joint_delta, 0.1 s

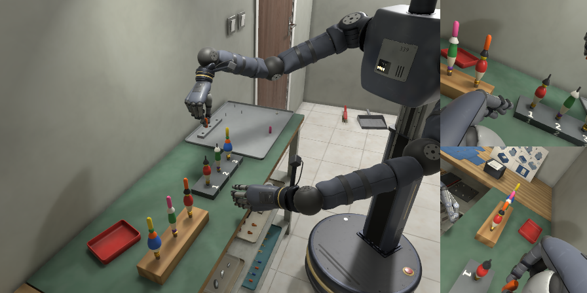R joints 61 25 -26 60 59 -80 -21, 702 -238 238, -6 12 -99, 83 55 2, 1, tips 15 34 124, 16 57 126, 6 45 63, -10 43 56, -22 42 51. L joints 55 15 -57 40 121 -49 -19, 665 14 111, -30 -79 -54, -92 38 -4, 96, tips 15 12 123, 21 -106 124, 4 -106 125, -12 -107 122, -28 -104 102. Torso joints 803. Base. Camera 1077 660 755, -36 -76 -54, -89 46 -5

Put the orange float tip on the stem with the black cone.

R551438478376452566507499t501509497i502491497m500500501r500499500l501499501 L500500500500500500500500 B500500500
